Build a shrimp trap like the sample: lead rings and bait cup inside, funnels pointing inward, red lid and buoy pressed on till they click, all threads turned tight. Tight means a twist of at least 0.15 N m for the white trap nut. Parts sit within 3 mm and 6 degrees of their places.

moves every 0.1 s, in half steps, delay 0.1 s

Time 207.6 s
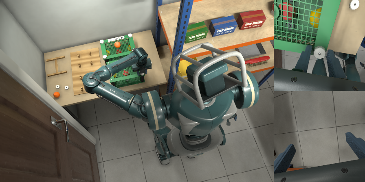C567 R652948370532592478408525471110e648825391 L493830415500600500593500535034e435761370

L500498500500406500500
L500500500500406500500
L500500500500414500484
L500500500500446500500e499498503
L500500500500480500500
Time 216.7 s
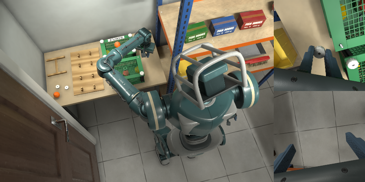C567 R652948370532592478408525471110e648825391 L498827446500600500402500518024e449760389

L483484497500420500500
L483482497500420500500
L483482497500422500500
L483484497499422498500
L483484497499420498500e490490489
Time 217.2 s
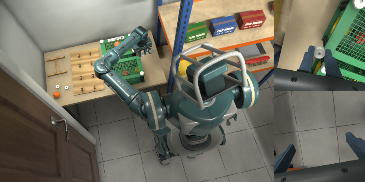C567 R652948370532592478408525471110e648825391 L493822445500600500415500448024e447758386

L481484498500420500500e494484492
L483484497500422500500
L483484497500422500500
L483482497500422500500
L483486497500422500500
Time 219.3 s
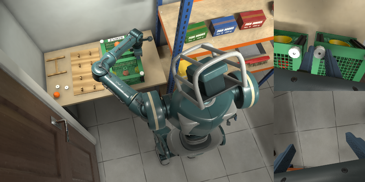C567 R652948370532592478408525471110e648825391 L487828444499600499515500401024e445759384

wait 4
L498500501
hold
hold
L498500501500470500507
L498502501500440500500
L498502501500428500500e500498500
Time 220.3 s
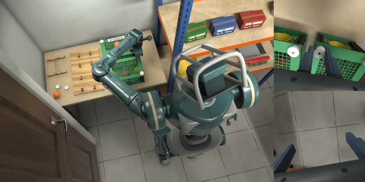C567 R652948370532592478408525471110e648825391 L487828444499600499536499407024e445760384

L498502501500432500500
L498502501501458502500
L498504501501492502500
L498504501500546500500
L498504501500594500500e499498498
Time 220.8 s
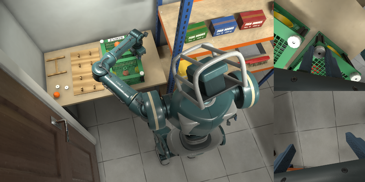C567 R652948370532592478408525471110e648825391 L486829444499600499552500415024e445760384

L497502499500618500500
L499500498500622500500
L499500498501620502500e500498500
L500500500501622502500
L500500500500622500500
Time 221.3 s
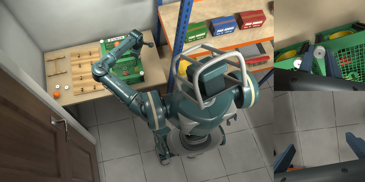C567 R652948370532592478408525471110e648825391 L486829445499600500448500415024e445760384

L499500498500620500500e500498500
L499500498500620500500
L499500498500622500500
L499500498500620500500e500500500
L499500498500620500500
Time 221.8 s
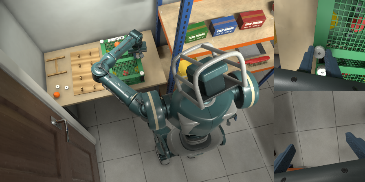C567 R652948370532592478408525471110e648825391 L486829445500600501400500510024e444760383

L499500498501622502500
L499500498501620502500e500500500
L499500498500620500500
L499500498500620500500
L499500498500620500500e500500500
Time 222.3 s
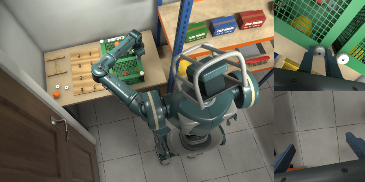C567 R652948370532592478408525471110e648825391 L487829445501600500465500594024e444761383

L499500498501620502500
L499500498501622502500
L499500498500622500500e503498501
L499500498500620500500
L499500498501620502500
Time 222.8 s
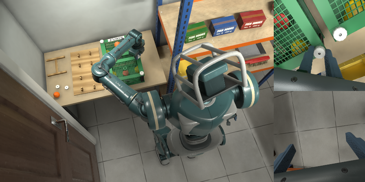C567 R652948370532592478408525471110e648825391 L486829444501600499569500572024e445761384

L499500498500620500500e500500500
L499500498500622500500
L499500498500622500500e504496503
L499500498500604500510
L500502500500520500509
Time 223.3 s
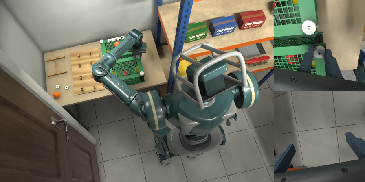C567 R652948370532592478408525471110e648825391 L486829444500600498596500474027e445761384

L500502500502432499500
L501500502503388501500e500494500
L500500500501380502500
L500500500500380500500
L500502500500380500500
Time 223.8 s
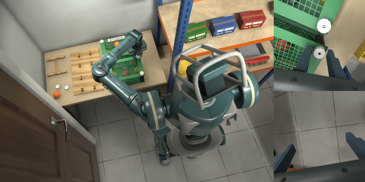C567 R652948370532592478408525471110e648825391 L486829444500600499581500559033e444761384

L500500500500380500500e499498498
L502498499500380500500
L500498500500380500500e499494498
L500500500500380500500
L501500502500380500500
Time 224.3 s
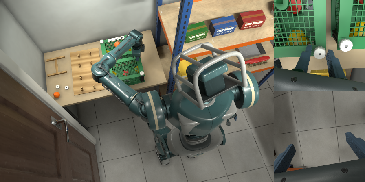C567 R652948370532592478408525471110e648825391 L486829444500600500483500599033e444761384

L500500500500380500500e500500500
L500500500500380500500
L500500500499380498500e499496498
L500500500499380498500
L500498500500378500500
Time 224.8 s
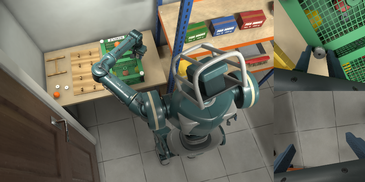C567 R652948370532592478408525471110e648825391 L486829444500600500404500529033e444761384

L500500500498378501500e504496503
L500500500500380500500
L500500500500380500500
L499500498500380500500e501500502
L500500500500380500500
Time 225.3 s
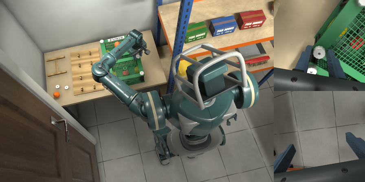C567 R652948370532592478408525471110e648825391 L486829444500600499433499426033e445760384

L500500500500380500500e500496500
L500502500500380500500
L500500500500378500500
L500500500500380500500e499498498
L500500500500388500500
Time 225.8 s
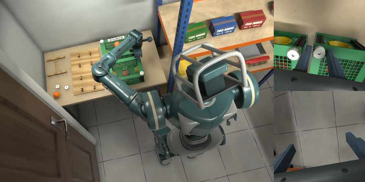C567 R652948370532592478408525471110e648825391 L486829444500600499537500407033e445760384

L500500500500430500500
L500500500500472500500
hold
hold
L500500500500552500488e499496498
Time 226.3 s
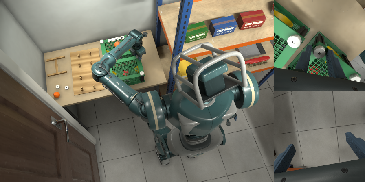C567 R652948370532592478408525471110e648825391 L486829444500600499565500424033e445760384

L498500501500600500500
L498500501500618500500
L498500501500620500500e499496498
L500500500500620500500
L500500500500622500500
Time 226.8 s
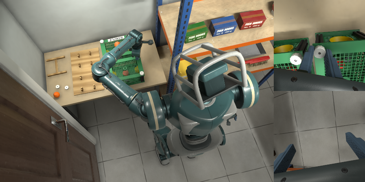C567 R652948370532592478408525471110e648825391 L486829445500600500468499405024e445760384

L500500500500622500500
L499500498500620500500e500498500
L499500498500620500500
L499500498500620500500
L497500499500620500500e499500498
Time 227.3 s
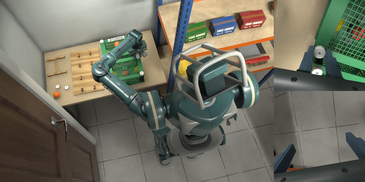C567 R652948370532592478408525471110e648825391 L486829445500600500401500488024e445761384

L497500499500620500500
L497500499500620500500
L497500499500620500500e499500498
L497500499501620502500
L497500499501620502500e500496500
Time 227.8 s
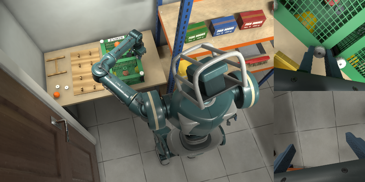C567 R652948370532592478408525471110e648825391 L487829445500600500445500584024e444761384

L497500499501620502500
L496500500501620502500
L496500500501622502500e499498498
L496500500500620500500
L498500501500620500500
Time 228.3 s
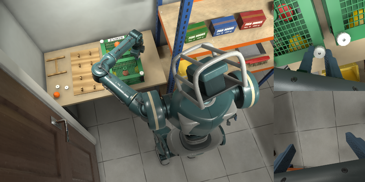C567 R652948370532592478408525471110e648825391 L486829444500600499551500586024e444761384

L498500501501620502500e503498501
L498500501503622501500
L498500501502622499500
L498500501500620500500e500498500
L499500503500602500510
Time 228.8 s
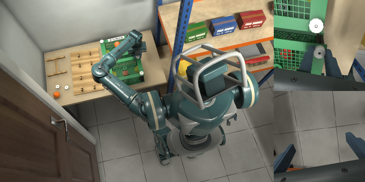C567 R652948370532592478408525471110e648825391 L486829444500600499600500491024e444761384

L501500502500522500509
L500500500500432500500e500498500
L500500500500388500500
L500500500500380500500
L500500500500380500500e499498498
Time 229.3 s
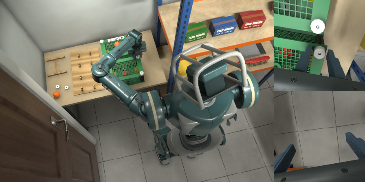C567 R652948370532592478408525471110e648825391 L486830445500600500592500539033e444762384

L502500499500380500500
L502500499500380500500
L500500500500380500500e504496503
L500500500500380500500
L500500500500380500500
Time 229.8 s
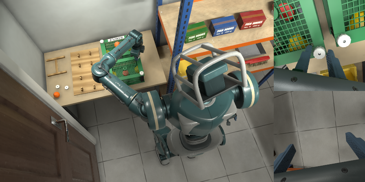C567 R652948370532592478408525471110e648825391 L486829445500600500506500600033e444761384

L499500498499380498500e500498500
L500500500499380498500
L500498500500378500500
L500500500498380501500e500500500
L500500500500380500500
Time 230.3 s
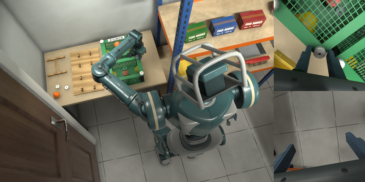C567 R652948370532592478408525471110e648825391 L486829444500600500413500549033e444761384

L500500500500380500500e500498500
L500500500500380500500
L500500500500380500500e504494503
L500502500499380498500
L500500500499380498500
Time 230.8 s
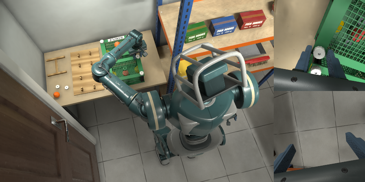C567 R652948370532592478408525471110e648825392 L486830444500600500418500443033e445760384

L500498500500380500500e501500502
L500500500500378500500
L500500500500380500500e499494498
L499502498500380500500
L500500500500380500500
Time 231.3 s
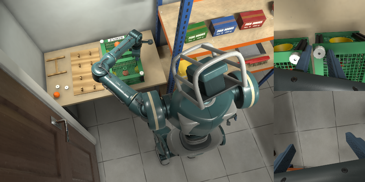C567 R652948370532592478408525471110e648825391 L486829444500600500516500401033e445760384

L500500500500388500500e500498500
L500498500500430500500
L501498502500474500500
hold
L500500500
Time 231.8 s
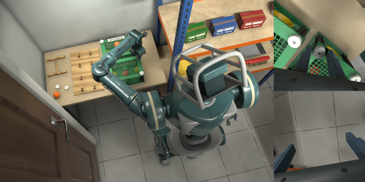C567 R652948370532592478408525471110e648825391 L486829445500600500564500423033e445760384

L500500500500508500488
L498500501500550500500
L498500501500594500500
L497500499500616500500e499498498
L497500499500620500500
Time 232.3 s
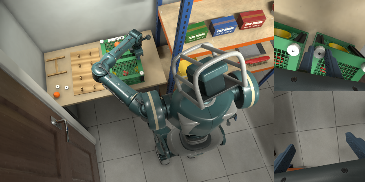C567 R652948370532592478408525471110e648825391 L486829445500600500512500401024e445760384

L497500499500620500500
L497500499500620500500e500500500
L498500501500620500500
L498500501501620502500
L497500499502620499500e500498500
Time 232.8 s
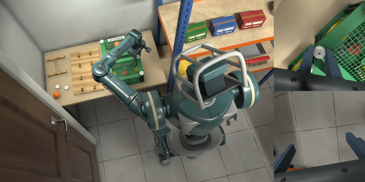C567 R652948370532592478408525471110e648825391 L486829445500600499416500446024e445761384

L497500499500620500500
L497500499500620500500
L499500498500622500500e500500500
L499500498501620502500
L499500498501620502500
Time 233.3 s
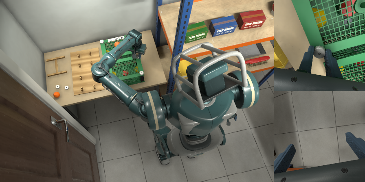C567 R652948370532592478408525471110e648825391 L486829445500600500414500552024e444761383

L499500498500622500500e499500498
L499500498500620500500
L499500498501620502500e500498500
L499500498501620502500
L499500498501622502500
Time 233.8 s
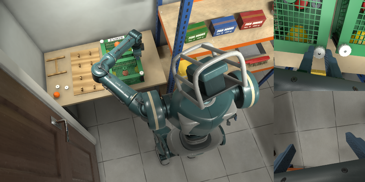C567 R652948370532592478408525471110e648825391 L486829445500600500509500600024e444761383

L499500498500622500500e503498501
L499500498500620500500
L499500498500620500500
L499500498501620502500e500498500
L499500498501620502500
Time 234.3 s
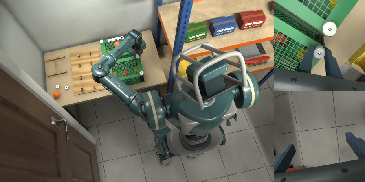C567 R652948370532592478408525471110e648825391 L486829445500600500594500535024e444761383

L499500498500620500500
L499500498500604500510e500500500
L499500498500522500509
L500500500500432500500
L501500502498388501500e503496501
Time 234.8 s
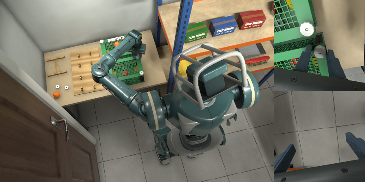C567 R652948370532592478408525471110e648825391 L486829444500600500599500485033e444761383

L500500500500380500500
L502500499500380500500
L500500500499380498500e499498498
L501500502499380498500
L500500500500380500500
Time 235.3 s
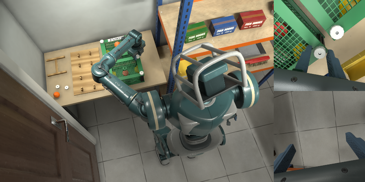C567 R652948370532592478408525471110e648825391 L486829445500600500548500588033e444761383

L500500500500380500500e504496503
L500500500500380500500
L500498500500380500500
L500500500498380501500
L500500500497380499500e500498500
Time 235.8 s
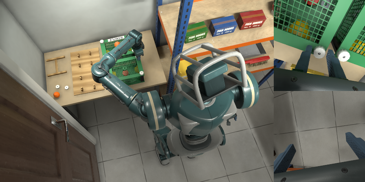C567 R652948370532592478408525471110e648825391 L486829445500600500442500581033e444761384

L500500500500380500500
L500500500500380500500e499496498
L500500500500380500500
L500500500500380500500e499496498
L500500500500380500500
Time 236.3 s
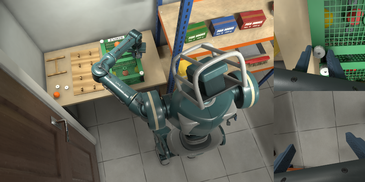C567 R652948370532592478408525471110e648825391 L486829445500600500401500484033e444761384

L500500500500380500500
L500500500500380500500e499498498
L500500500500380500500
L500500500500378500500e499496498
L500500500499380498500
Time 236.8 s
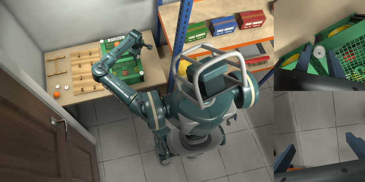C567 R652948370532592478408525471110e648825391 L486829445500600500471500404033e445760384

L500500500500380500500
L500500500500380500500e499494498
L502500499500388500500
L500498500500430500500
L500500500500474500500
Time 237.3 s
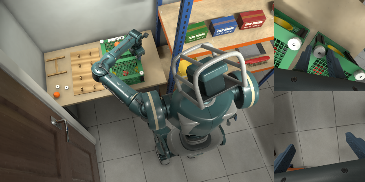C567 R652948370532592478408525471110e648825391 L486829445500600499563500422033e445760384

hold
hold
L500500500500550500488
L498500501500600500500
L498500501500620500500e499498498
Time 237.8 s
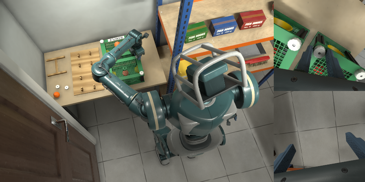C567 R652948370532592478408525471110e648825391 L486829445500600500533500406025e444761384

L498500501500620500500
L498500501500620500500
L498500501500620500500e499498498
L498500501500620500500
L498500501500620500500
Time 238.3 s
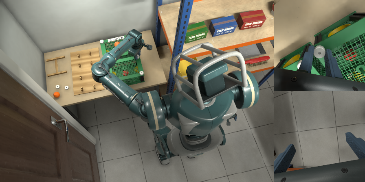C567 R652948370532592478408525471110e648825391 L486829445500600499430500429024e445760384

L499500498500620500500e499500498
L499500498503620501500
L499500498501622502500
L497500499500622500500e500498500
L497500499500620500500
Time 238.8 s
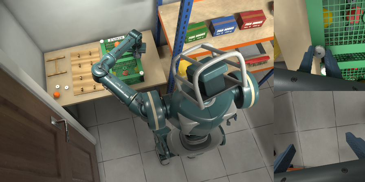C567 R652948370532592478408525471110e648825391 L486829445500600500405500532024e444761384

L497500499500620500500
L499500498501620502500e500500500
L499502498501620502500
L499500498501620502500e500498500
L499500498499622503500
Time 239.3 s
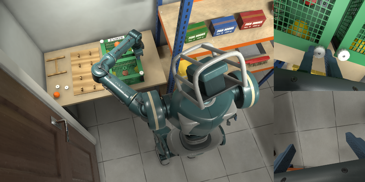C567 R652948370532592478408525471110e648825391 L486829445500600500487500599024e444761383

L499500498499620503500e504496503
L499500498500620500500
L499500498500620500500
L499500498500622500500e500498500
L500500500500622500500
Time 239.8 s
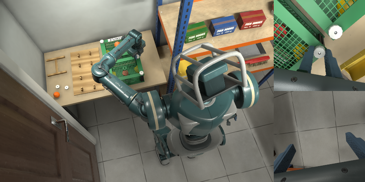C567 R652948370532592478408525471110e648825391 L486829445500600500583500555024e444761383

L500500500500620500500
L500500500500620500500e499500498
L500500500500604500509
L500500500500524500500
L500500500500438500500e502498499
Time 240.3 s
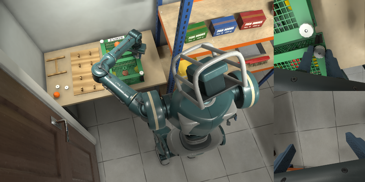C567 R652948370532592478408525471110e648825391 L486829445500600499597500476033e444762384

L500500500500396500500
L500500500500388500500
L500500500500386500500e500496500
L500500500500386500500
L500498500500386500500
